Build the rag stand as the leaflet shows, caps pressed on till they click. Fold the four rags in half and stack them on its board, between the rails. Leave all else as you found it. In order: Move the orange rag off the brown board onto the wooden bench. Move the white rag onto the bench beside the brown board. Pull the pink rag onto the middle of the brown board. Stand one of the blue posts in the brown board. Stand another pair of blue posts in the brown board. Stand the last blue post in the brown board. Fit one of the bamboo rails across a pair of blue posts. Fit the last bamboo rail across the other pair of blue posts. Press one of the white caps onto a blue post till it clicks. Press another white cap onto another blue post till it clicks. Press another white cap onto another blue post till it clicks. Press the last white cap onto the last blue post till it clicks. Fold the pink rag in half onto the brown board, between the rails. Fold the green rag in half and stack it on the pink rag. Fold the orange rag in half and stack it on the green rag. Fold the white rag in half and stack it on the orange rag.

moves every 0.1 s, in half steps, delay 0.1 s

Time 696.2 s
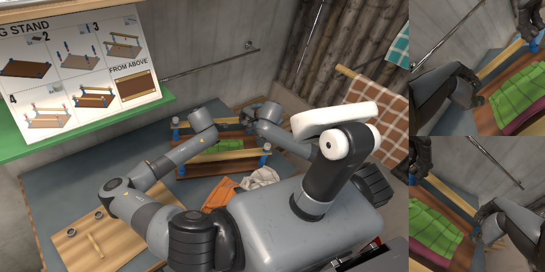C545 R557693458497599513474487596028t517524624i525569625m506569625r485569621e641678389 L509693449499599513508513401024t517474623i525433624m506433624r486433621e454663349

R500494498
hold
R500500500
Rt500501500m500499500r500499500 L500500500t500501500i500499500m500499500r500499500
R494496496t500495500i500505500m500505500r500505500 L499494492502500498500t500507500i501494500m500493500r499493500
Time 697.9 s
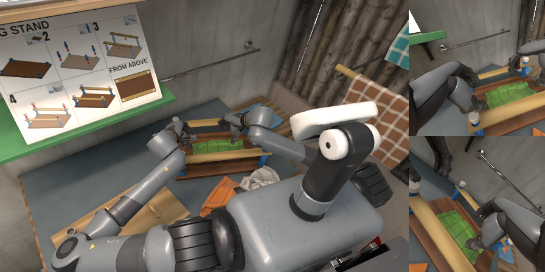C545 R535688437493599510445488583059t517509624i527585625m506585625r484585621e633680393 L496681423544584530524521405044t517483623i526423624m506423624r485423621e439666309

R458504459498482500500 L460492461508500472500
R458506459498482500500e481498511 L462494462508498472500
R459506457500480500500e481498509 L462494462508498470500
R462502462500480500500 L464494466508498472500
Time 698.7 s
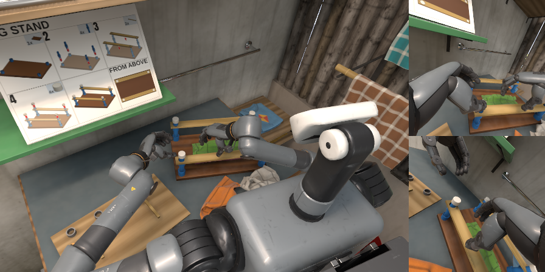C545 R519689421492599508426489566059t517509624i527585625m506585625r484585621e625681396 L482677409571558540534521408044t517483623i526423624m506423624r485423621e437652280

R496500496
hold
hold
hold
B495500497
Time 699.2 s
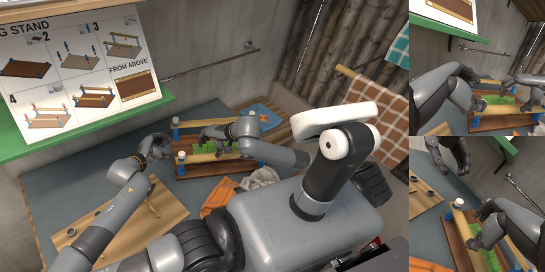C545 R518689420492599507425489565059t517509624i527585625m506585625r484585621e624681396 L481677408572556540534521409044t517483623i526423624m506423624r485423621e437649279

B482500489
B466501480
L505492490 B455501473
L507492490 B453501473
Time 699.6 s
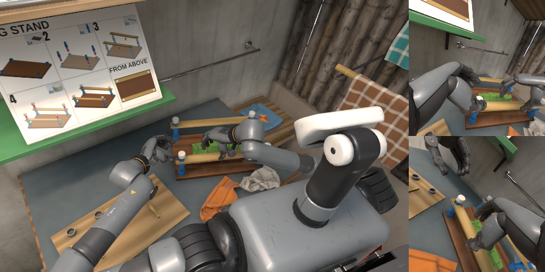C545 R524690415492600506427490567059t517509624i527585625m506585625r484585621e629681387 L486678405574556537531521407044t517483623i526423624m506423624r485423621e439648276

R502498496 B459501477
B473501484
L493506510
hold
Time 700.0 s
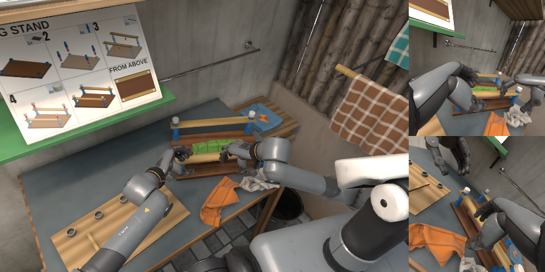C545 R539689399492599508432489572059t517509624i527585625m506585625r484585621e640681366 L500676392576556533525522406044t517483623i526423624m506423624r485423621e443649268

hold
hold
hold
hold
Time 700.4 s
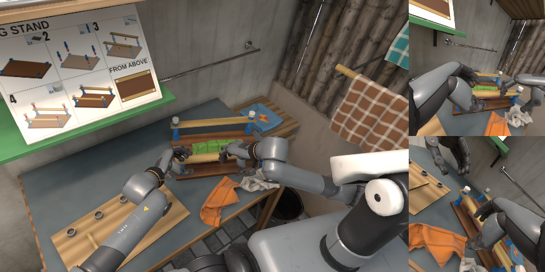C545 R538690401493599508432489572059t517509624i527585625m506585625r484585621e640681366 L499677393576556533525521406044t517483623i526423624m506423624r485423621e442648268

hold
hold
L500500500
hold
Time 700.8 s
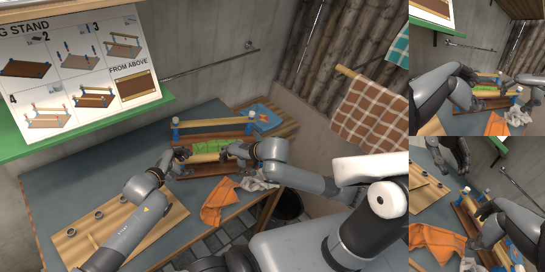C545 R538689400493599508432489572059t517509624i527585625m506585625r484585621e640681366 L499677393576556533525521406044t517483623i526423624m506423624r485423621e443649268

R502502498
R502514498
R502530498498498498500
R502546496
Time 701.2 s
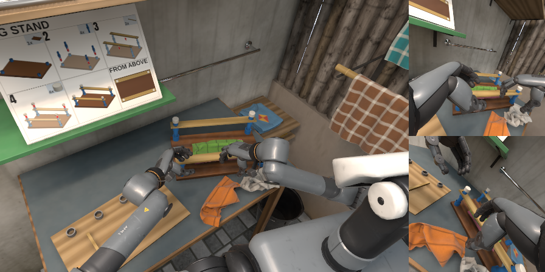C545 R538691400492599508432489572059t517509624i527585625m506585625r484585621e641681366 L499677392576556533525521406044t517483623i526423624m506423624r485423621e443648268

R504556492498498498500 L500500500
R504558492496498498500
R504556492496496498500
R504552494498496498500
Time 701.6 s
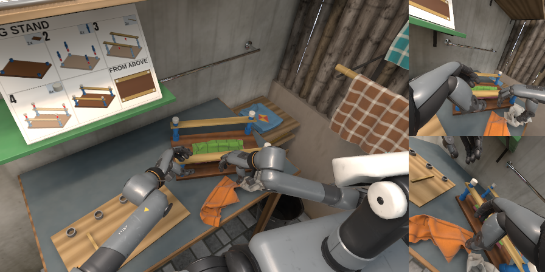C545 R539702399494600505430492571059t517509624i527585625m506585625r484585621e643684362 L499677392576556533525521406044t517483623i526423624m506423624r485423621e442648268

R504544494498498498500
R502534496
R500520498500500498500
R502510498
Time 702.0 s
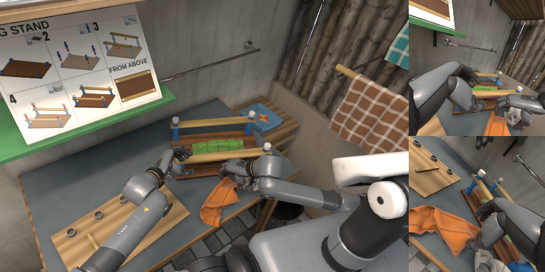C545 R539712397496600504429494570059t517509624i527585625m506585625r484585621e645686358 L499677392576556533525521406044t517483623i526423624m506423624r485423621e442648268

hold
hold
R500500500
R500504500
R500508500
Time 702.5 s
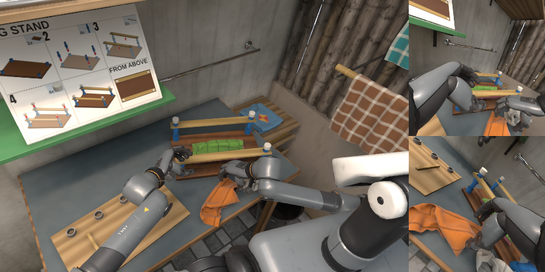C545 R540713397497600504429495570059t517509624i527585625m506585625r484585621e645686358 L499677392576556533525521406044t517483623i526423624m506423624r485423621e442648268

R500510500
R498510500
R498512500
R500512500
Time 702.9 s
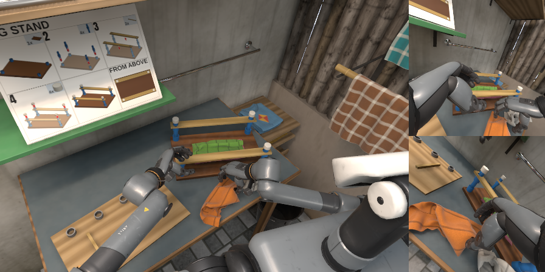C545 R540715397497600504429495570059t517509624i527585625m506585625r484585621e645686357 L499677392576556533525521406044t517483623i526423624m506423624r485423621e442648268

R502512500
R500510500
R500512500
R500512500
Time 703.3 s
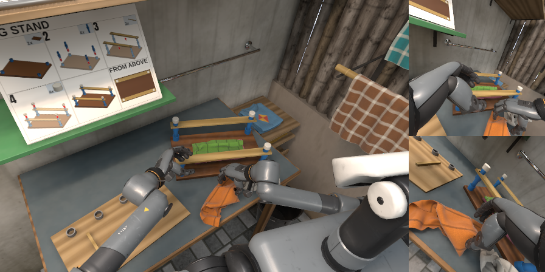C545 R540717397497600504429495570059t517509624i527585625m506585625r484585621e645687357 L499677392576556533525521406044t517483623i526423624m506423624r485423621e442648268

R500512498
R500510498
R500512500
R500512500500498502500
